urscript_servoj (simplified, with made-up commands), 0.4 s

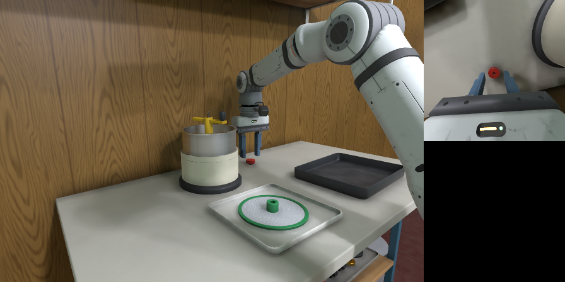R joints 24 30 77 0 73 0, 606 -243 38, -1 0 -100, 41 91 0, 42. Torso joints 240. Camera 136 413 262, 68 -70 -22, -72 -69 -3
servoj([0.4182, 0.5316, 1.3435, -0.0035, 1.2754, 0.0013])
rq_move(159)
set_torso([0.240])

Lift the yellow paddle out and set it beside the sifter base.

servoj([0.3888, 0.4319, 1.2719, 0.0365, 1.3791, 0.4147])
